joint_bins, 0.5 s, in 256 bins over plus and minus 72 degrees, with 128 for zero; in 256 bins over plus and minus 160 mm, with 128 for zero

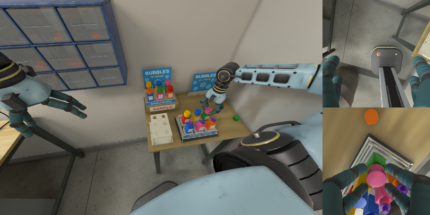R joints 24 110 -40 119 -80 70 1, 340 -446 122, -1 0 -100, -96 -27 1, 27, tips 19 -22 131, 19 22 131, -19 22 131, -19 -22 131. L joints 119 44 -94 105 -66 100 -27, 422 153 316, 0 0 -100, 0 -100 0, 112, tips 19 66 131, 19 -66 131, -19 -66 131, -19 66 131. Torso joints 660. Base. Camera 122 -37 577, 58 -30 -76, -46 -89 0

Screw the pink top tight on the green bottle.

132 127 125 129 126 129 24 63 128 128 128 128 128 128 128 128 128 128 128 128 128 128 128 128 128 128 128 255 128 128 128 128 128 128 128 128 128 128 128 128 128 128 128 128
